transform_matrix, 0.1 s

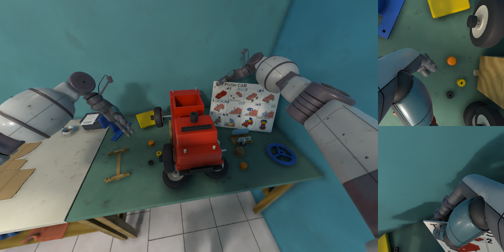R 1015 -339 1055, -8 86 -50, 85 -21 -49, 0, tips 22 46 152, 33 64 154, 10 63 154. L 701 209 999, -61 -62 -50, -51 -17 84, 119, tips 21 28 143, 30 -144 144, 5 -144 145. Base. Head -9 41. Camera 216 -13 1411, 74 -11 -66, -15 -99 0
right matrix: 0.527 0.847 -0.075 1.015 0.458 -0.208 0.865 -0.339 0.716 -0.490 -0.497 1.055; gripper: 0.000; thumb: 0.022 0.046 0.152; index: 0.033 0.064 0.154; middle: 0.010 0.063 0.154
left matrix: 0.603 -0.513 -0.610 0.701 -0.768 -0.169 -0.617 0.209 0.214 0.841 -0.496 0.999; gripper: 0.119; thumb: 0.021 0.028 0.143; index: 0.030 -0.144 0.144; middle: 0.005 -0.144 0.145
base: 0.000 0.000 0.000
head: -0.149 0.722

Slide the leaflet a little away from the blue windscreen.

right matrix: 0.498 0.858 -0.130 1.016 0.497 -0.158 0.853 -0.339 0.711 -0.489 -0.505 1.055; thumb: 0.025 0.071 0.142; index: 0.030 0.053 0.149; middle: 0.008 0.053 0.147
left matrix: 0.604 -0.513 -0.610 0.701 -0.768 -0.169 -0.618 0.209 0.214 0.841 -0.496 0.999; index: 0.030 -0.144 0.145; middle: 0.005 -0.145 0.145
head: -0.152 0.720
